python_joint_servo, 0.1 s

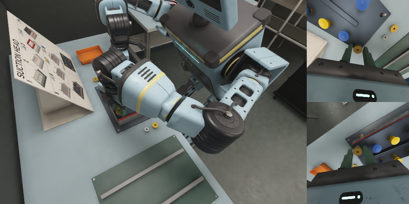R joints 148 30 -99 112 -69 86 96, 440 -95 89, 0 -1 -100, 27 96 -1, 32. L joints 135 24 -88 90 101 -97 -92, 539 95 88, 0 1 -100, -38 93 1, 32. Torso joints 305. Base. Camera 627 440 589, -34 -50 -79, -86 50 6
right.servo_j([2.583, 0.518, -1.724, 1.958, -1.208, 1.501, 1.667])
right.gripper.move(0.032)
left.servo_j([2.363, 0.420, -1.534, 1.563, 1.756, -1.699, -1.598])
left.gripper.move(0.032)
torso.move(0.305)
base.move(0.000, 0.000, 0.000)

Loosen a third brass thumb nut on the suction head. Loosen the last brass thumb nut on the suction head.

right.servo_j([2.634, 0.514, -1.775, 1.955, -1.173, 1.465, 2.117])
left.servo_j([2.348, 0.416, -1.507, 1.557, 1.744, -1.722, -2.077])
torso.move(0.303)
